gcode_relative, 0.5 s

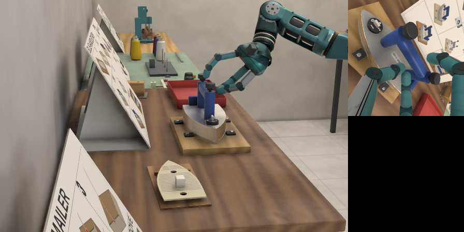R 546 -20 130, 73 15 -67, 50 -78 37, 32, tips 0 -11 153, 43 25 153, -11 6 154. Base. Camera 556 1302 452, 8 -95 -29, -100 -9 0

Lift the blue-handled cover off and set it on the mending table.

G91 G1 X15.0 Y4.5 Z-14.1 A0.0 B0.0 C0.0 S30.6
M100 (middle) 0.2 0.3 -0.9
